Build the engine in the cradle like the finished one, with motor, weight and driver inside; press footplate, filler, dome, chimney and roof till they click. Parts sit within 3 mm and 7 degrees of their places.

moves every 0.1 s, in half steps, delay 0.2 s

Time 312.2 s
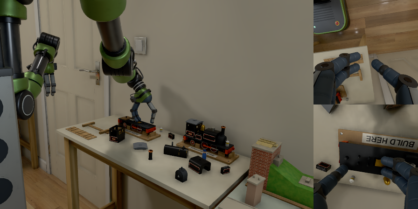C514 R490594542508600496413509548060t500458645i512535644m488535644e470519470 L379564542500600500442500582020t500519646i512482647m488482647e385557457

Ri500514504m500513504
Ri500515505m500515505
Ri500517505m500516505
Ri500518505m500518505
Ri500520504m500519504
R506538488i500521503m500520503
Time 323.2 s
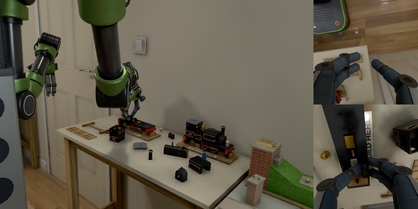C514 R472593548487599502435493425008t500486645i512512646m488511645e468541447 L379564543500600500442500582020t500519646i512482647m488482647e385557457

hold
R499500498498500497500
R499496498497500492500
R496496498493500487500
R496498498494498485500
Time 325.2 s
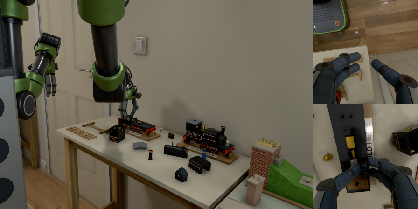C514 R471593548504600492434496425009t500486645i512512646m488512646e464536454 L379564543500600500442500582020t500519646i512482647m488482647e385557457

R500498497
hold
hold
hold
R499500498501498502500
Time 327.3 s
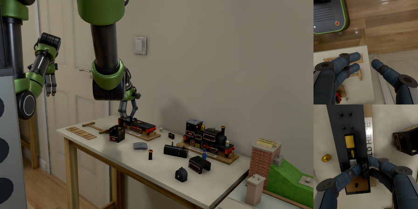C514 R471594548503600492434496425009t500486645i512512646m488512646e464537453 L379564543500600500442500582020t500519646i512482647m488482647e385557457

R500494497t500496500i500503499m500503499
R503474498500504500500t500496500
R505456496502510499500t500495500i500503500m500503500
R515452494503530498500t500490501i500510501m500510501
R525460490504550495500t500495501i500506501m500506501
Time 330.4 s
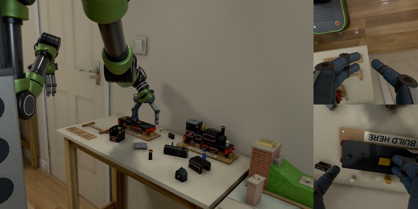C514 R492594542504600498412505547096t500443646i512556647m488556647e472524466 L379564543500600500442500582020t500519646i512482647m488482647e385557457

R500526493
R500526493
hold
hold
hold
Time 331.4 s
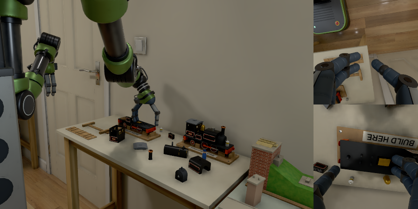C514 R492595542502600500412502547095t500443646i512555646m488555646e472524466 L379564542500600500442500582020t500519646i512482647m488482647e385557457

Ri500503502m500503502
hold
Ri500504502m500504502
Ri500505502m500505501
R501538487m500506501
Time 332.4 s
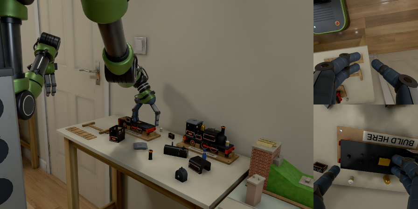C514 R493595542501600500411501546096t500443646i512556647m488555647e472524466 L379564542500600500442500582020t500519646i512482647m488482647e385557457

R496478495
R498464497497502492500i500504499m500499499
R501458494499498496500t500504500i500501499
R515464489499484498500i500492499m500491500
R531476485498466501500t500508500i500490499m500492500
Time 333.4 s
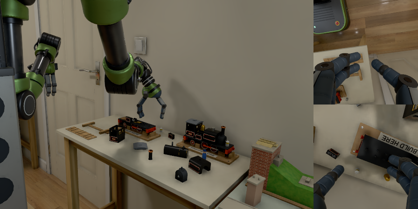C514 R501587538503600498401503516077t500452646i512547647m488545647e475534456 L379564543500600500442500582020t500519646i512482647m488482647e385557457

R558510478501444502500t500511500i500488500m500487500
R556516479500444503500t500512500i500488500
R558520478501444502500t500512500i500488500m500488500
R556530479502444503500t500512500i500488500m500488500
R554538479502446503500t500512500i500488500m500488500
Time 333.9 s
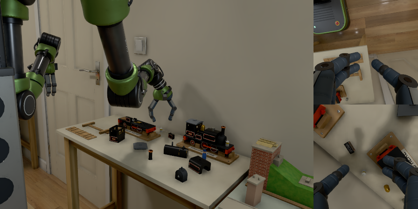C514 R514589534501600499404501473055t500464646i512536647m488535646e479541446 L379564543500600500442500582020t500519646i512482647m488482647e385557457

R546544482501454502500t500512500i500488500m500488500
R535544484503464500500t500503499i500498499m500498500
R522532489503478500500t500506498i500495499m500496499
Rt500501500i500499500m500499500
Rt500505499i500496499m500496499
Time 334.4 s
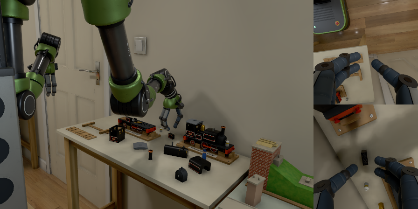C514 R523598531500600500417500444031t500476645i512525646m488524646e483545438 L379564543500600500442500582020t500519646i512482647m488482647e385557457

R499500498500500500500t500506499i500495499m500495499
Rt500499500i500499500m500501500
Rt500502500i500498500m500499500
R499502498t500498501i500499501m500500501
R498516497t500502500i500499500m500499500
R498534497t500505499i500497499m500496499
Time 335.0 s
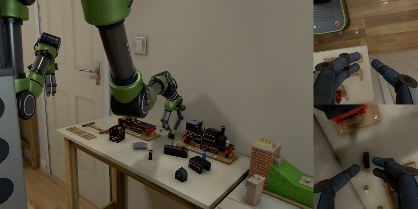C514 R524599531500600500418500443023t500481645i512521646m488521646e483545438 L379564543500600500442500582020t500519646i512482647m488482647e385557457

R498542497t500499500i500500501m500500501
R499538498t500502501i500497501m500497501
R500524497t500502501i500492501m500495501
Ri500495500m500495500
R500504497t500504501i500494500m500494500
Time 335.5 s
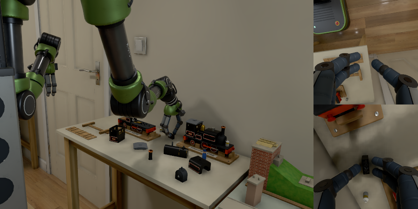C514 R523605531500600500418500443020t500482645i512519647m488519647e483545438 L379564543500600500442500582020t500519646i512482647m488482647e385557457

Rt500501500i500498500m500499500
Rt500504499i500496499m500496499
Rt500507496i500494497m500495497
Rt500508496i500493497m500494497
R499496498t500508497m500494498
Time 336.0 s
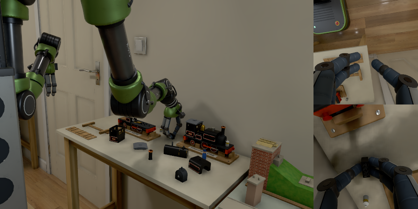C514 R523607531500600500418500443011t500485646i512513647m488514647e483545438 L379564543500600500442500582020t500519646i512482647m488482647e385557457

R499484498i500493498
R499470498
R500446497
R500430497
R500442497
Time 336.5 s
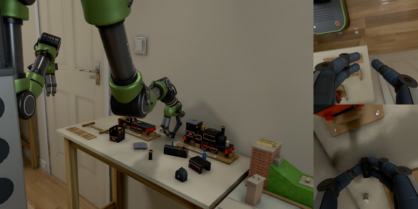C514 R523604531500600500418500443008t500487645i512512647m488513646e483545438 L379564543500600500442500582020t500519646i512482647m488482647e385557457

hold
hold
hold
hold
R472478515498496501500
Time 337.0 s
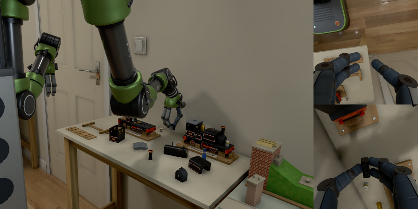C514 R523596531500600500418500443008t500487645i512512647m488513646e483545438 L379564543500600500442500582020t500519646i512482647m488482647e385557457

R442458532498492501500
R410450550497486502500
R396460558497484502500
R388476561497484502500
R388486564498484504500
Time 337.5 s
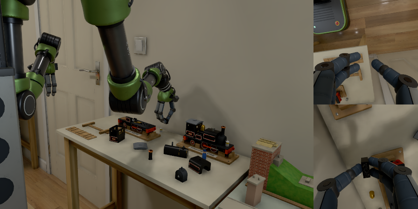C514 R513589537499600499421498439008t500487645i512512647m488513646e481543442 L379564543500600500442500582020t500519646i512482647m488482647e385557457

R385494563498484504500
R390502562498484504500
R398512557498486504500
R415516546500488503500
R446512527500492503500
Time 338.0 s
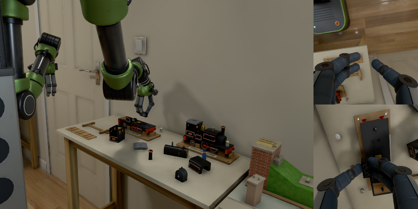C514 R488588551497600496429495430008t500487645i512512647m488513646e473536454 L379564543500600500442500582020t500519646i512482647m488482647e385557457

R474506512
hold
hold
hold
R500504497502500499500
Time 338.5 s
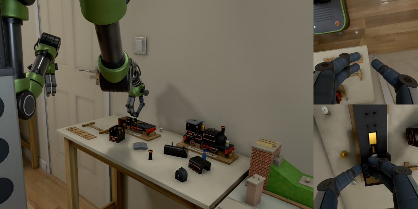C514 R479590557496600495433494426008t500487645i512512647m488513646e469531460 L379564543500600500442500582020t500519646i512482647m488482647e385557457

R502510499
R500516497
R500514497
R500510497
hold
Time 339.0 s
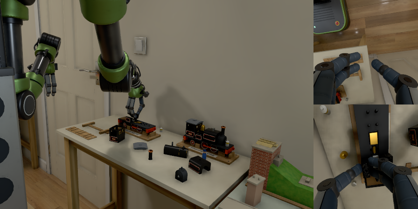C514 R479593557497600495433494426008t500487645i512512647m488513646e469531460 L379564543500600500442500582020t500519646i512482647m488482647e385557457

hold
hold
R500500497
R500504497t500505498i500494498m500495498
R500502497t500502499i500498499m500498499
Rt500499500i500501500m500501500
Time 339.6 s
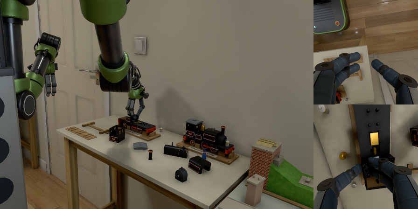C514 R479594557497600496433495426008t500487645i512512647m488513646e469531460 L379564543500600500442500582020t500519646i512482647m488482647e385557457

Rt500498500i500502500m500502500
R500492497t500497500i500504500m500504500 L505498496
R503470493t500496500i500504500m500504500 L529492499501498502500
R507444483502504499500i500505500m500504500 L558486502
R521424458502510499500t500492500i500509500m500508500 L592484505
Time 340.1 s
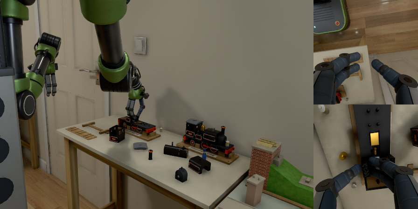C514 R479592557497600496433494426015t500483645i512515647m488516646e469531460 L380564543500600500442500581020t500519646i512482647m488482647e385557457

R534418431500518500500t500496500i500505500m500504500 L612486505502500499500
R545422408500524500500t500489500i500511500m500511500 L625490506502502496500
R549430398499528498500t500491500i500509500m500509500 L631492507503502493500
R552442388499528498500 L632496508503504493500
R554450387499528498500 L629500508503504493500
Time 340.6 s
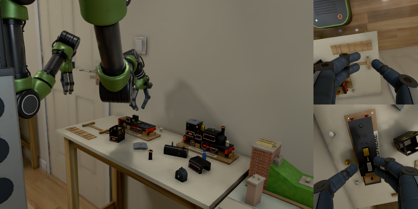C514 R486576543497600497423496436037t500472645i512527647m488526647e471540449 L404562545501600501442499582020t500519646i512482647m488482647e386557466

R556458383499528498500 L629504508503504493500
R556464383499528498500 L630506505503502493500
R558468382499528498500 L630510505503502493500
R558472379498530497500 L630514505
R558476379498530497500 L630518505501500494500
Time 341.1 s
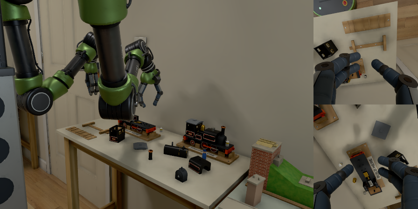C514 R497568520497600498413497452044t500469645i512530647m488530646e473547436 L430563547504600503444500583020t500519646i512482647m488482647e392557475

R560480378499528498500 L628520504
R558484379499528498500 L626524503502500496500
R560486378499528498500 L626528503
R558490379499528498500 L624532504503500498500
R558492379499528498500 L624536504
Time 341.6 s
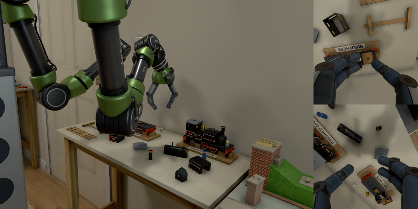C514 R511562492498600499404498474044t500469645i512530647m488530646e476554418 L462568549507600504444500583020t500519646i512482647m488482647e408553484

R558494379499528498500 L621542507502498499500
R557494380499530498500 L618550506
R558496382499530498500 L615556508503498498500
R557498380499528498500 L611564506
R557502380499528498500 L603572507
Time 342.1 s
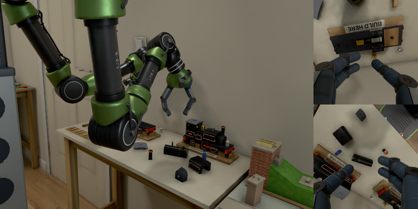C514 R523561468499600500400499493044t500469645i512530647m488530646e475556406 L486577550506600505443500582020t500519646i512482647m488482647e421548489

R557504380499528498500 L595580505500498497500
R557506380499528498500 L580582504
R556508383499528498500 L561576503
R550512392499526498500 L536552501
R542512408499524496500 L513524501500500497500
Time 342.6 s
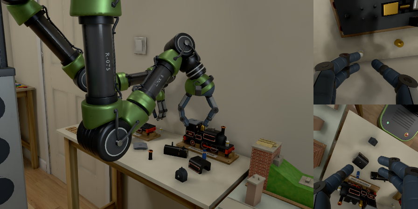C514 R536562442499600500401499515044t500469645i512530647m488530646e470557396 L508594551507600506442499582020t500519646i512482647m488482647e436538493

R527508441
R510504473
R500500493499502498500
hold
hold
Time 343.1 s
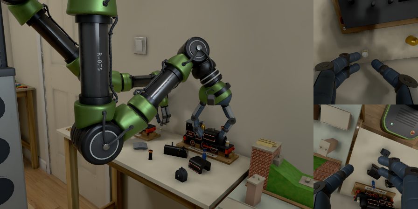C514 R543564427500600500404500527044t500469645i512530647m488530646e466557392 L511599551508599506442500582020t500519646i512482647m488482647e440535494

hold
hold
hold
R497498502
hold
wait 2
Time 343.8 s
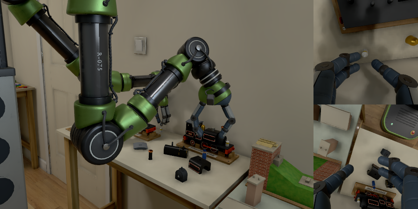C514 R543564427500600500404500527044t500469645i512530647m488530646e466557392 L511599552508599506442500582020t500519646i512482647m488482647e440535494

L498520501
L497540502
L497548502
L498540501t500495500i500504500m500504500
L497526500t500494500i500505500m500505500
Li500505500m500505500
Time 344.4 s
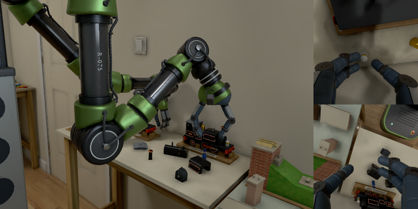C514 R543564427500600500404500527044t500469645i512530647m488530646e467557393 L511604552508600506442500582020t500519646i512482647m488482647e441534495

L497504500t500495500i500505500m500505500
Lt500498499i500502499m500501499
Lt500494498i500504499m500504499
Lt500494498i500504499m500504499
Li500504499
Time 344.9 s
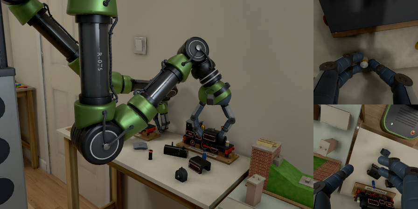C514 R543564427500600500404500527044t500469645i512530647m488530646e467557393 L511608552508599506442500582007t500512645i512488646m488488646e442533496

L499496498
L499486498i500504499
L497470500m500503499
L497446500
L496430498
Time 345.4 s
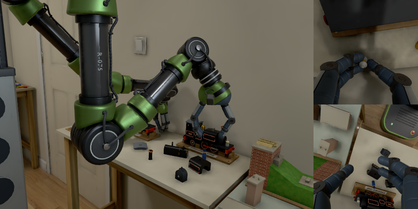C514 R543564427500600500404500527044t500469645i512530647m488530646e467557393 L511607552508599506442500582003t500509645i512489646m488489646e442533495

L497442500
L497468500
L497490500
hold
hold
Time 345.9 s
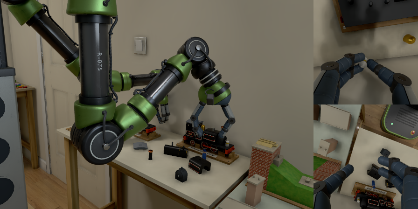C514 R543564427500600500404500527044t500469645i512530647m488530646e467557393 L511596552508599506442500582002t500509645i512490646m488489646e440535495

L483478480498520501500
L465458459495544504500
L448456439492564506500
R496498498 L440468430490572507500
L440488430489572505500
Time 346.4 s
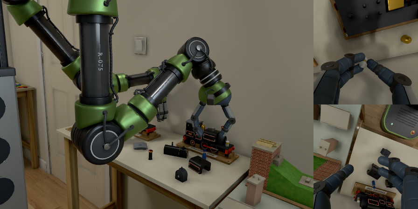C514 R543564427500600500404500527044t500469645i512530647m488530646e467557393 L507591546507600502460501592002t500509645i512490646m488490646e432542490

L447502437491566504500
L464506457494546502500
Lm500504498
hold
hold
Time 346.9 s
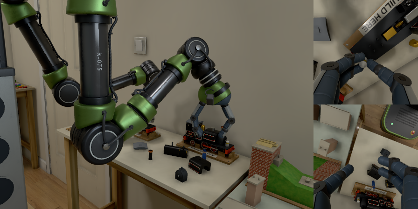C514 R543564427500600500404500527044t500469645i512530647m488530646e467557393 L497590534503600494501506600002t500509645i512490646m488490646e419550483

hold
hold
L496506501
L496514501
L494518499498500501500
L497518500
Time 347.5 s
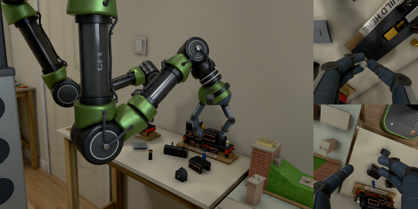C514 R543564427500600500404500527044t500469645i512530647m488530646e467557393 L497591535503600494502506600002t500510645i512490646m488490646e418550483

hold
hold
hold
hold
L499504498
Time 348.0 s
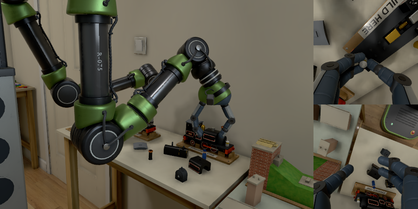C514 R543564427500600500404500527044t500469645i512530647m488530646e467557393 L497594535503600493502507600002t500510645i512490646m488490646e418550483

L499508498t500497499i500502499m500502499
L499508498t500499500i500501500m500501500
L497506500t500501500i500499500m500499500
Lt500502500i500498500m500498500
L497502500t500504500i500496500m500496500
Lt500505500i500495500m500495500
Lt500508500i500493500m500494500
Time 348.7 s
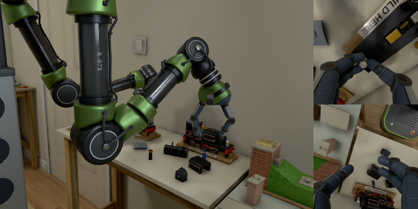C514 R543564427500600500404500527044t500469645i512530647m488530646e467557393 L497595535503600493502507600005t500511645i512489646m488488646e418550483

Lt500509501m500495500
Lt500509502i500497501m500498501
Lt500507502
L497500500t500506502
L497492500t500506502i500501500
L499482498t500508502i500499500m500498500
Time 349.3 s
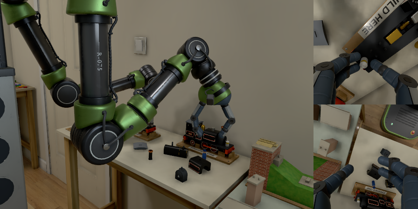C514 R543564427500600500404500527044t500469645i512530647m488530646e467557393 L497595534503600493502507600018t500518645i512482647m488483647e418550483

L511462487502508499500t500506501
L525444472502520499500t500499500
L549434448503536498500t500496499
L566436428503548498500
L583448413503556498500
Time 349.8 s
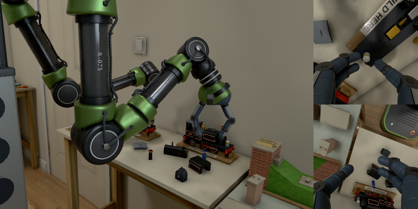C514 R543564427500600500404500527044t500469645i512530647m488530646e467557393 L499588532503600494509506599026t500524646i512481647m488481647e420550482

L588460407503560498500
L591474404503562498500
L590486403504562499500
L592496402504560499500
L592504402503560498500
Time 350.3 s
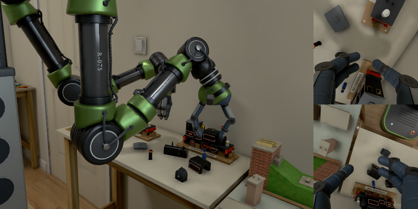C514 R543564427500600500404500527044t500469645i512530647m488530646e467557393 L516579515502600496546503589023t500521646i512481647m488481647e427547478

L592514402502560499500
L590524403502560499500
L588536407502558499500
L582548411502556499500
L569558425500548497500
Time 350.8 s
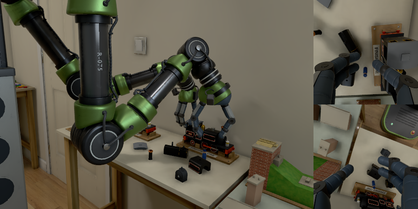C514 R543564427500600500404500527044t500469645i512530647m488530646e467557393 L539582491499600499584501555023t500521646i512481647m488481647e441539472

L555560440500538497500
L531544465500524497500
L513522483
hold
hold
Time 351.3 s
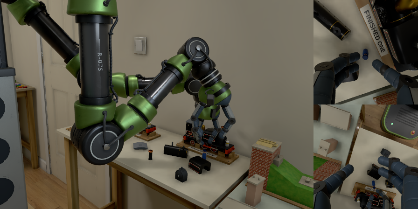C514 R543564427500600500404500527044t500469645i512530647m488530646e467557393 L552592477499600500596501528023t500521646i512481647m488481647e449533469

hold
hold
hold
L498500501
hold
hold
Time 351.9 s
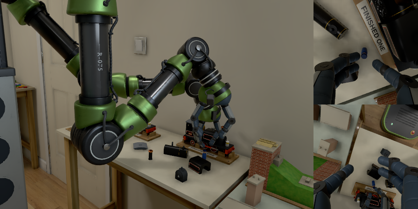C514 R543564427500600500404500527044t500469645i512530647m488530646e467557393 L552593477500600500596500527023t500521646i512481647m488481647e449533469

L497498502
hold
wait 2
L496518498
L496536498
L496548498
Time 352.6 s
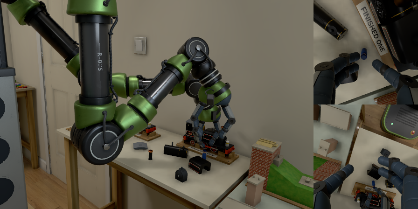C514 R543564427500600500404500527044t500469645i512530647m488530646e467557393 L552594477500600500596500527023t500521646i512481647m488481647e449533469

L496548498
L497542500
L497534500t500495500i500505500m500505500
L497520500i500506500
L497510500t500495500i500506500m500506500
